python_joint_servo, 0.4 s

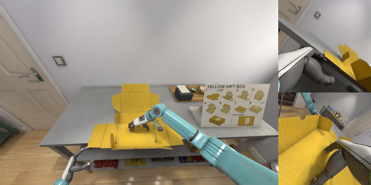R joints 40 16 -49 80 64 -67 -50, 451 -21 15, 4 3 -100, 6 100 3, 96, tips 15 -13 122, 21 106 124, 4 106 126. L joints -20 8 20 78 129 -54 -45, 328 269 -18, 48 -87 -12, -88 -47 -7, 58, tips 15 -11 125, 21 -83 125, 4 -85 125. Torso joints 385. Base. Camera 127 -5 602, 77 -4 -63, -5 -100 0
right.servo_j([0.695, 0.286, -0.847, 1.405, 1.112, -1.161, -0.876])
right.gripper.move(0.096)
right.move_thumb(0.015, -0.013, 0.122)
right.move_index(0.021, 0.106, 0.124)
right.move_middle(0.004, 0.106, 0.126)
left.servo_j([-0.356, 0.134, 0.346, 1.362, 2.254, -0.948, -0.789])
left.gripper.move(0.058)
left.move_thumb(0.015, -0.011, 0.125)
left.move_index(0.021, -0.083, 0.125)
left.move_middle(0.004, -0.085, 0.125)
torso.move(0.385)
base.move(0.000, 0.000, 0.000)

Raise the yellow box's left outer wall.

right.servo_j([0.694, 0.275, -0.863, 1.366, 1.106, -1.166, -0.896])
right.gripper.move(0.089)
right.move_thumb(0.012, -0.007, 0.123)
right.move_middle(0.007, 0.098, 0.127)
left.servo_j([-0.403, 0.112, 0.204, 1.554, 2.212, -0.808, -0.830])
left.move_thumb(0.015, -0.010, 0.125)
left.move_index(0.021, -0.084, 0.125)
left.move_middle(0.004, -0.083, 0.125)
torso.move(0.384)
